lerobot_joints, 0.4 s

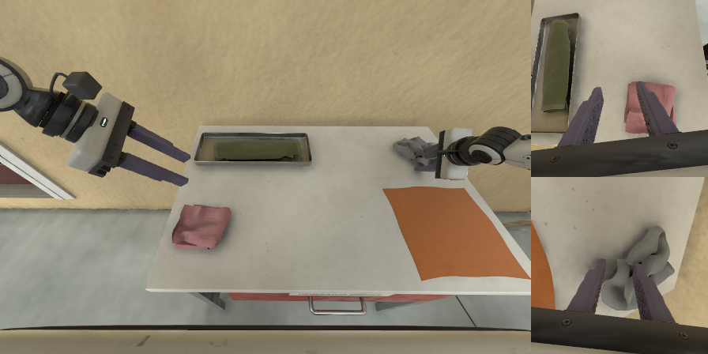R joints 89 66 -117 82 61 -34 -42, 601 -513 831, 57 -16 -80, 80 -12 59, 41. L joints 87 72 -83 119 109 -62 -42, 425 179 1000, 16 -57 -80, -99 -12 -12, 50. Torso joints 366. Base. Head 0 52. Camera 145 0 1328, 62 0 -79, 0 -100 0
{"right_j1.pos": 88.7, "right_j2.pos": 66.2, "right_j3.pos": -117.0, "right_j4.pos": 81.5, "right_j5.pos": 61.1, "right_j6.pos": -33.9, "right_j7.pos": -42.3, "right_grip.pos": 32, "left_j1.pos": 87.1, "left_j2.pos": 72.4, "left_j3.pos": -83.3, "left_j4.pos": 119.1, "left_j5.pos": 109.3, "left_j6.pos": -61.7, "left_j7.pos": -42.5, "left_grip.pos": 39, "t1.pos": 366.2, "forward.pos": 0.0, "left.pos": 0.0, "turn_left.pos": 0.0, "pan.pos": 0.1, "tilt.pos": 51.9}

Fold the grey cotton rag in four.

{"right_j1.pos": 87.8, "right_j2.pos": 64.5, "right_j3.pos": -117.0, "right_j4.pos": 78.2, "right_j5.pos": 63.6, "right_j6.pos": -32.4, "right_j7.pos": -44.6, "right_grip.pos": 16, "left_j1.pos": 87.1, "left_j2.pos": 72.4, "left_j3.pos": -83.3, "left_j4.pos": 119.1, "left_j5.pos": 109.3, "left_j6.pos": -61.7, "left_j7.pos": -42.5, "left_grip.pos": 39, "t1.pos": 366.2, "forward.pos": 0.0, "left.pos": 0.0, "turn_left.pos": 0.0, "pan.pos": 0.1, "tilt.pos": 52.1}
